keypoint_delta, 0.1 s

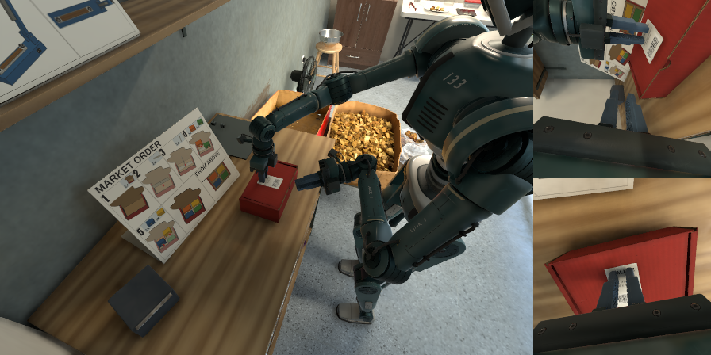R -16 667 612, 0 100 1, 36 -1 93, 14. L 100 613 529, -96 24 -14, 26 96 -9, 13. Base. Camera 752, 0 74 67, 100 1 0

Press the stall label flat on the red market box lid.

R499503500500500496503500505 L497491477501498499501498499 B500500500
